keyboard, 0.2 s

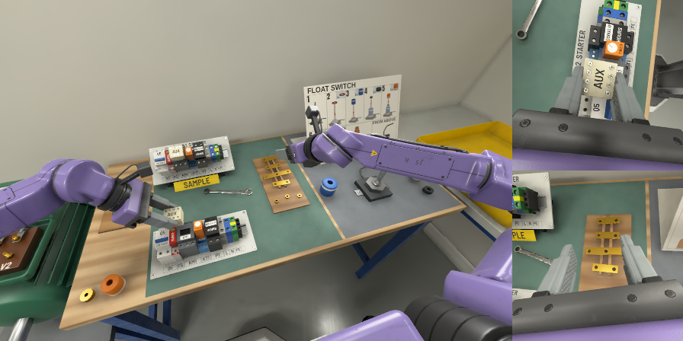R 100 405 472, -35 64 68, 89 0 46, 58. L -217 454 276, 55 82 14, 24 0 -97, 37. Base. Camera 584, 0 72 69, 100 0 0

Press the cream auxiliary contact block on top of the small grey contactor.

L> d10 f12 s8 q1 x10
